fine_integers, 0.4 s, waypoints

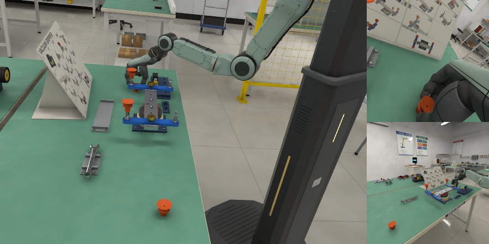R 606 341 834, 4 3 -100, 84 54 5, 26, tips 20 31 149, 31 75 150, 8 77 151, -14 49 80. Base. Camera -626 1004 1432, 69 -54 -48, -56 -82 11
60610,34077,83406,14946,27432,669,2600,1954,3116,14858,3118,7549,15039,793,7704,15060,-1362,4853,7966,0,0,0

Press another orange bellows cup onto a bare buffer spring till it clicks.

60612,34078,83410,14946,27432,669,850,2036,4000,14746,3077,7015,14911,794,7442,14940,-1362,4853,7566,-13,-3,0
